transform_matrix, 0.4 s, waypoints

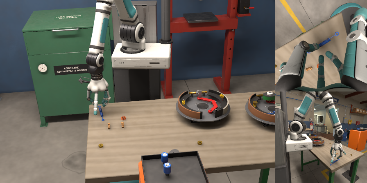R 395 -141 62, -1 1 -100, -33 94 1, 28, tips 0 -22 147, 110 -35 132, 13 18 146, -13 18 147, -113 -36 129. Base. Camera 1966 267 1006, -87 -11 -48, -11 99 -4
matrix: -0.943 -0.333 -0.006 0.395 -0.333 0.943 0.005 -0.141 0.004 0.007 -1.000 0.062; gripper: 0.028; thumb: 0.000 -0.022 0.147; index: 0.110 -0.035 0.132; middle: 0.013 0.018 0.146; ring: -0.013 0.018 0.147; little: -0.113 -0.036 0.129
base: 0.000 0.000 0.000

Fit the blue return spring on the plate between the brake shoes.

matrix: -0.943 -0.333 -0.001 0.394 -0.333 0.943 -0.001 -0.138 0.001 -0.001 -1.000 0.014; gripper: 0.029; thumb: 0.000 -0.022 0.146; index: 0.113 -0.036 0.129; ring: -0.013 0.019 0.147; little: -0.114 -0.037 0.128
